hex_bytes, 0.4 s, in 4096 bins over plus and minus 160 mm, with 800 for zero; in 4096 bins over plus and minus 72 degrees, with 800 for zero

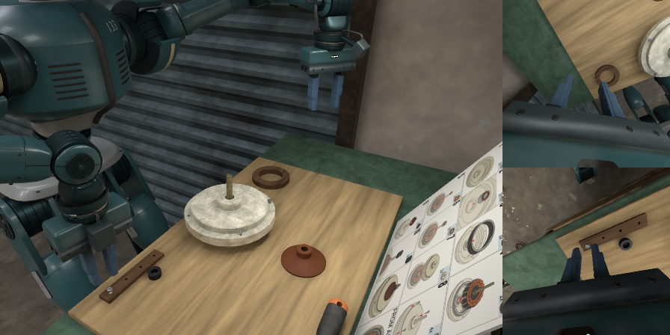R -237 434 427, 0 100 0, 67 0 74, 19. L 163 273 779, 0 100 0, -94 0 -34, 45. Base. Camera 1318, 0 49 87, 100 0 0

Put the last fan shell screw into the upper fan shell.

8088128AD7FA8027FDD3E800800800800800800979800800800
